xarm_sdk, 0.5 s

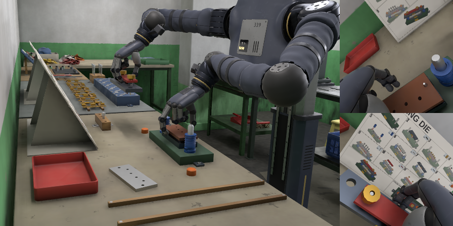R 463 -231 178, -1 0 -100, 99 -10 -1, 26, tips 16 26 124, 24 67 125, 5 66 125, -10 42 56, -22 42 51. L 402 37 62, 0 0 -100, -99 11 0, 68, tips 15 -5 124, 23 -88 126, 6 -88 125, -10 -40 66, -22 -39 60. Base. Camera 917 942 352, -46 -86 -23, -88 46 3
right.set_servo_cartesian([462.8, -230.9, 178.0, -179.6, 0.1, 84.0])
right.set_gripper_position(230)
right.move_thumb(15.6, 25.8, 123.9)
right.move_index(24.2, 67.4, 124.8)
right.move_middle(5.4, 66.2, 125.0)
right.move_ring(-9.7, 42.4, 56.1)
right.move_little(-22.0, 41.9, 50.8)
left.set_servo_cartesian([402.1, 36.6, 62.2, -179.9, -0.1, -96.1])
left.set_gripper_position(603)
left.move_thumb(15.2, -5.1, 124.2)
left.move_index(23.4, -88.1, 125.6)
left.move_middle(6.2, -88.3, 125.2)
left.move_ring(-10.0, -40.1, 66.3)
left.move_little(-21.6, -38.8, 59.6)
base.move(0.0, 0.0, 0.0)

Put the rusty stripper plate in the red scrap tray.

right.set_servo_cartesian([460.4, -229.5, 185.1, -179.9, 0.2, 84.0])
right.set_gripper_position(101)
right.move_thumb(21.1, 70.4, 101.6)
right.move_index(21.0, 44.4, 115.8)
right.move_middle(5.0, 43.6, 113.9)
right.move_ring(-9.8, 42.5, 56.0)
right.move_little(-21.4, 41.1, 51.5)
left.set_servo_cartesian([399.8, 37.5, 62.0, -179.8, -0.2, -96.1])
left.set_gripper_position(518)
left.move_thumb(15.2, -11.1, 124.2)
left.move_index(23.4, -84.1, 125.6)
left.move_middle(6.2, -83.3, 125.2)
left.move_ring(-10.1, -40.1, 66.4)
left.move_little(-21.0, -38.9, 59.0)
